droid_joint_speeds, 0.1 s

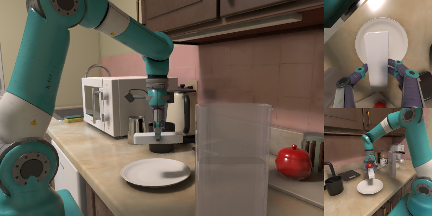R joints -9 9 103 -23 80 -69, 390 54 131, 0 0 -100, 57 82 0, 35, tips 0 -25 122, 10 24 123, -10 24 123. Torso joints 537. Camera 35 -513 302, 54 83 -15, 84 -55 -1

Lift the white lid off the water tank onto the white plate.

[-0.11, 0.21, 0.34, 0.23, -0.68, 0.34, 0.81, 0.000, 0.000, 0.000, 0.000, 0.000, 0.000, 0.000, 0.000, 0.000, 0.000]
